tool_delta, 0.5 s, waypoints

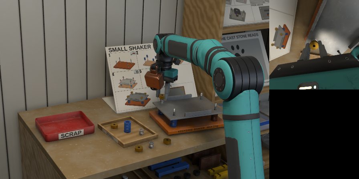R 139 651 1620, 0 100 0, 86 0 -51, 28. Camera 762, 1 36 93, 100 -3 0

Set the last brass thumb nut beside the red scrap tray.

R500500497500500428472
